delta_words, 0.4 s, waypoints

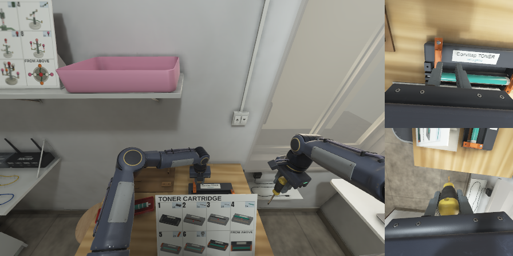R 356 518 314, 0 100 0, -22 0 98, 32. L 40 726 462, 0 100 0, 100 0 1, 26. Base. Camera 822, 0 59 81, 100 0 0

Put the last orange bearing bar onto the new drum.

R right 0 tipaway 0 close 32 L left 27 away 7 tipaway 0
